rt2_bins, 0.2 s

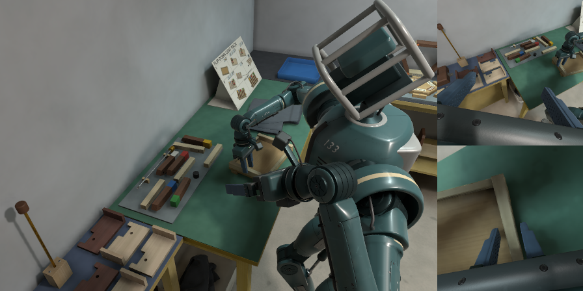R 306 -327 60, -15 9 -98, 55 83 -1, 34. L 326 210 484, 56 -61 -57, -81 -55 -21, 110. Base. Camera 371 743 989, 4 -80 -60, -100 -2 -3

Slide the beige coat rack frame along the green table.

0 128 128 118 128 128 128 176 128 128 128 128 128 128 0 128 128 128
